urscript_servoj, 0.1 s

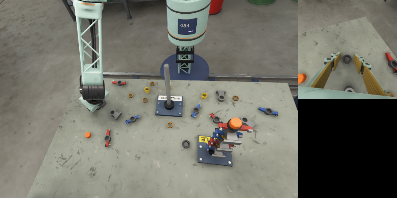R joints 25 64 88 -48 42 -45, 728 -518 31, -25 -43 -86, -86 50 0, 58. Torso joints 162. Camera 1156 -19 837, -51 -19 -84, -14 98 -14
servoj([0.4420, 1.1157, 1.5288, -0.8380, 0.7387, -0.7848])
rq_move(172)
set_torso([0.162])

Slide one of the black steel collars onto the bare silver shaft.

rq_move(230)
